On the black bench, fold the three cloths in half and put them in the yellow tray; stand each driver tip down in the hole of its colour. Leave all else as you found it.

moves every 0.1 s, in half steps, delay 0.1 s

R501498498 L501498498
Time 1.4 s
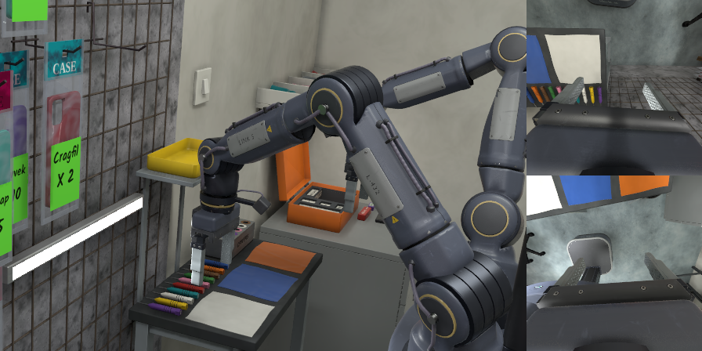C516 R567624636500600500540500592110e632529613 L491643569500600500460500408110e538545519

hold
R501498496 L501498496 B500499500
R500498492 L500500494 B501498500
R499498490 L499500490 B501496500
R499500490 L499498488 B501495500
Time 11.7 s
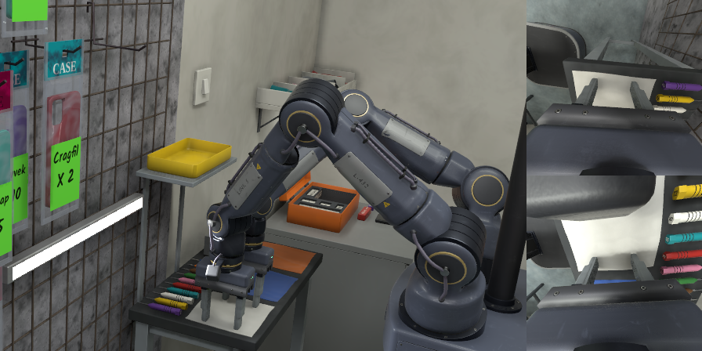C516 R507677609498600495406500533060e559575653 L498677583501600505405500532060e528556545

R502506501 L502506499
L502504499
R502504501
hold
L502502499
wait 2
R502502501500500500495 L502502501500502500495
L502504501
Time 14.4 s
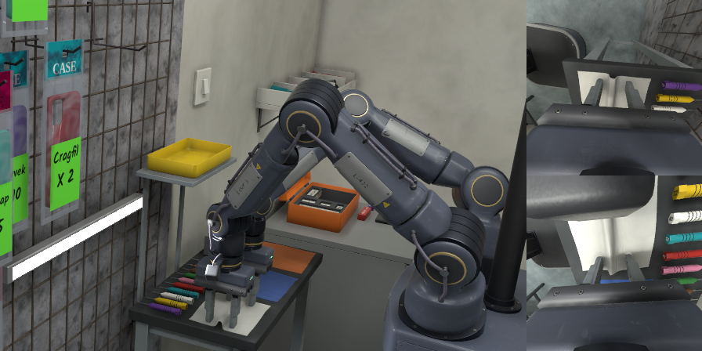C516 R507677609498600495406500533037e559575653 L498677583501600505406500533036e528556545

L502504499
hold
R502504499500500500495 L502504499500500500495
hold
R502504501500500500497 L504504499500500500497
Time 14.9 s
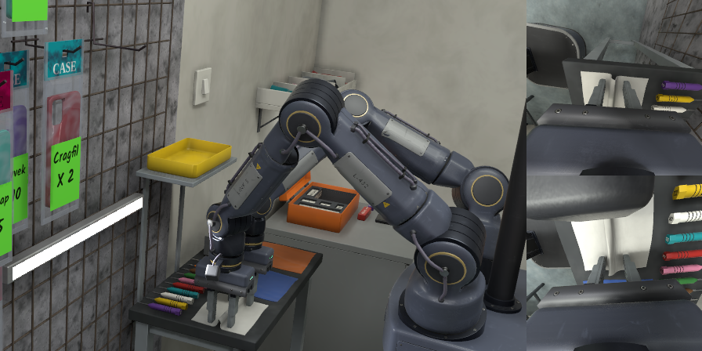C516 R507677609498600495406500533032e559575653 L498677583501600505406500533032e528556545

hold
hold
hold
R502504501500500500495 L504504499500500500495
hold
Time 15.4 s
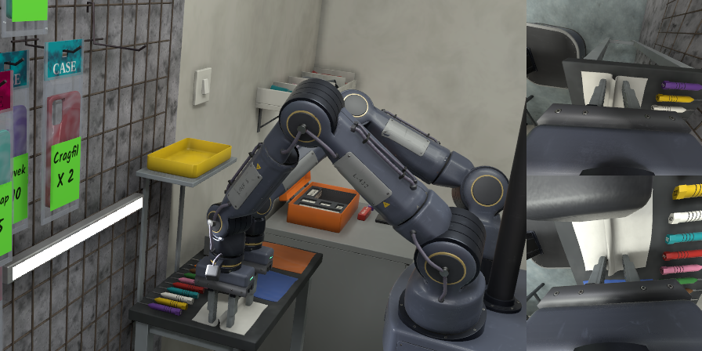C516 R507677609498600495406500533029e559575653 L498677583501600505406500533029e528556545

R502504499500500500497
hold
R502504501500500500496 L502504499500500500495
hold
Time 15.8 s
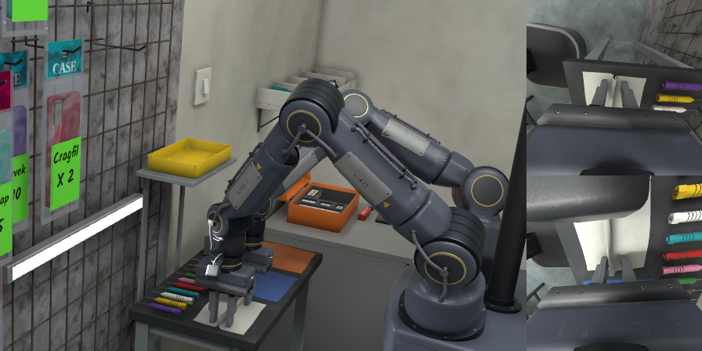C516 R507677609498600495406500533019e559575652 L498677583501600505406500533020e528556545

R502504501500500500497 L502504499500500500497
hold
hold
hold
R502504499500500500496 L502504499500500500495
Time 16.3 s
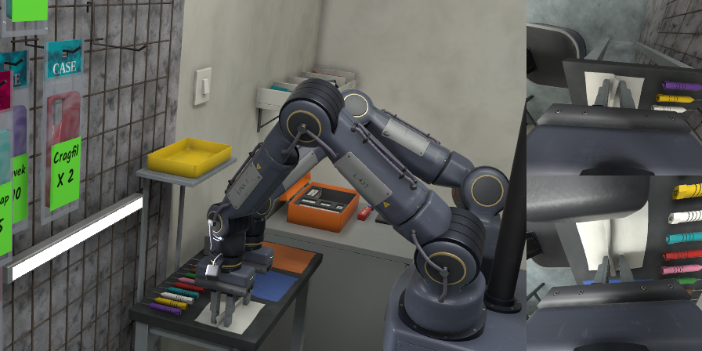C516 R507677609498600495406500533016e559575652 L498677583501600505406500533017e528556545

hold
R502504501500500500497 L502504499500500500497
hold
R502504501500500500497 L504504499500500500497
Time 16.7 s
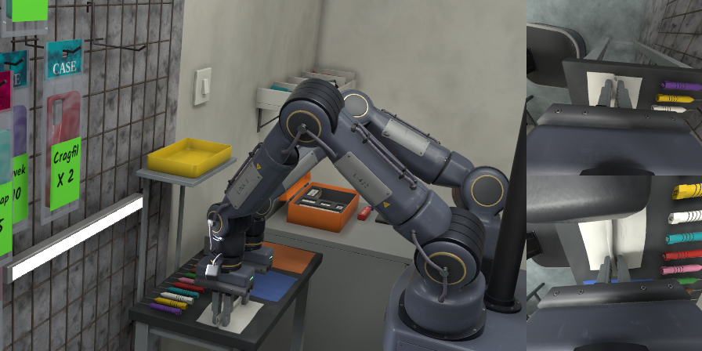C516 R507677609498600495406500533010e559575652 L498677583501600505406500533010e528556545

hold
R502504499500500500497 L504504499499500498497
hold
hold
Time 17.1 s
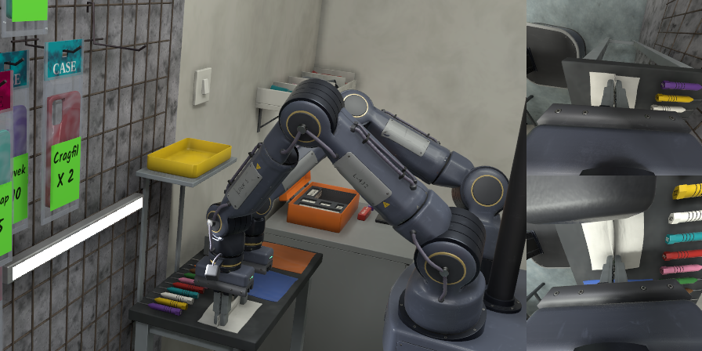C516 R507677609499600495406500533002e559575652 L498677584501600505405500533002e528556545

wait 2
R502504501498498501504 L504506499500500500504
hold
R502504501501500502500 L504504499
hold
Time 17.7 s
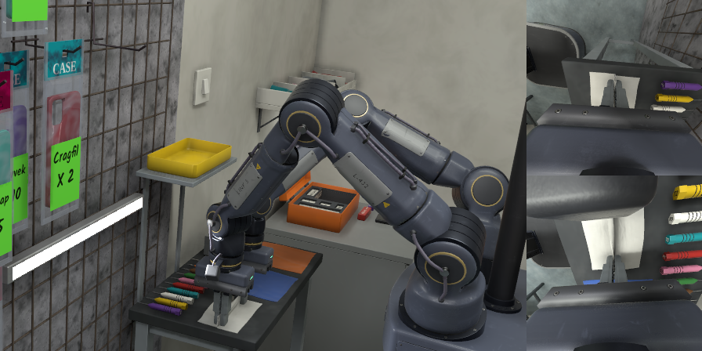C516 R507677609498600495405500533002e559576653 L498677584501600505405499533002e528556545

R502504499500500500500
hold
hold
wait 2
R502492501501500504500 L506492498501500502500
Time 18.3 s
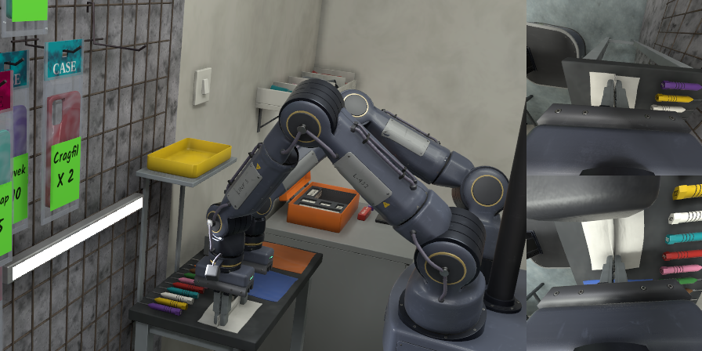C516 R507677609498600495406500533002e559575652 L498677584501600505405499533002e528556545

R504478501502500506500 L508480498502500506500
R506462498503500510500 L505462496503500510500
R506450498506500513500 L505450496503502512500
R504442501506500515500 L506440498506502515500
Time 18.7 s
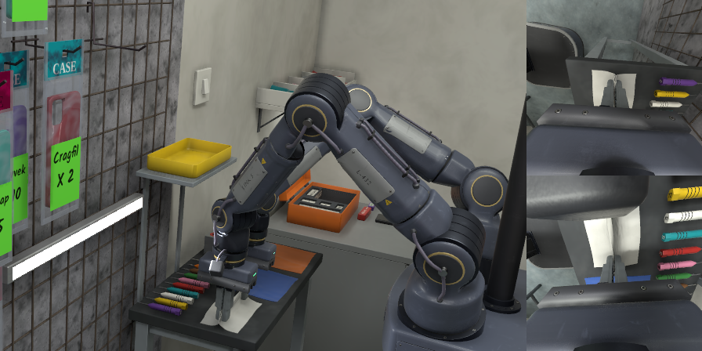C516 R507673609494600496406496533002e561571652 L498673583497600506406496533002e532552544

R503438503507500517500 L504438499507500517500
R503440503507500519500 L502440499505500517500
R501444504507500519500 L501444502505500519500
R502446506507500519500 L499446504508500521500
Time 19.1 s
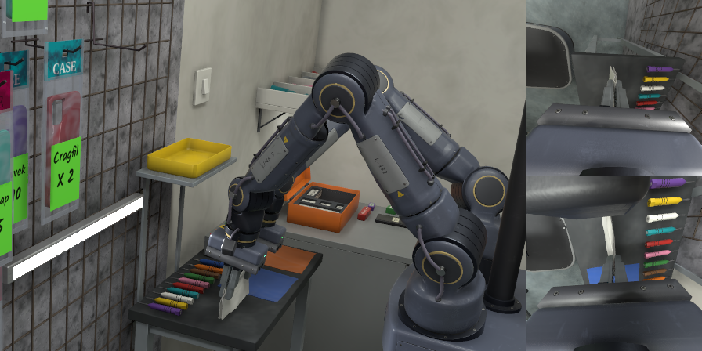C516 R507662609483599500407484532002e568559651 L499662583487599510407484533002e542542540

R502448508508500521500 L500448506508500521500
R503448510508500521500 L502448506508500521500
R501446510508500521500 L502446508508500521500
R501446510508500521500 L500446508506500521500
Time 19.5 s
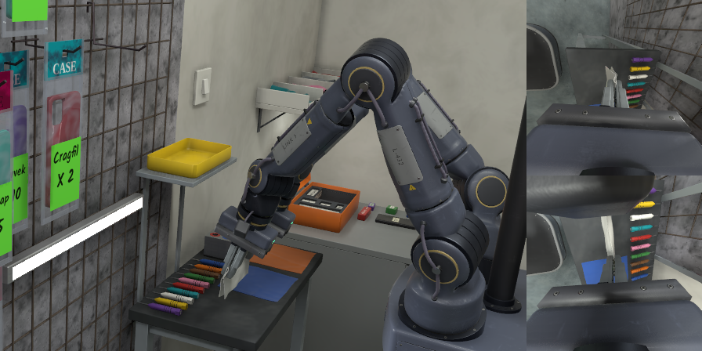C516 R507650610468595505410468531002e577549648 L498650584472595516410469532002e553535537

R501446510508500521500 L500446508506500521500
R503446510508500521500 L500446508508498521500
R501444510508500521500 L500444508507498519500
R501440510507500517500e536476502 L500440508505500517500
